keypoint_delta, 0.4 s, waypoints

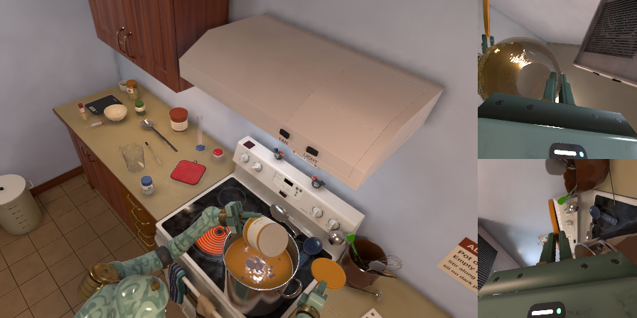R 348 1015 462, 53 26 80, -15 97 -22, 8. L 131 916 660, 80 -51 -33, -28 -79 54, 7. Base. Camera 1375, 5 69 72, 100 -7 0

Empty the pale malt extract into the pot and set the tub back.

R500500500499508498501492502 L501497498506513492502503501
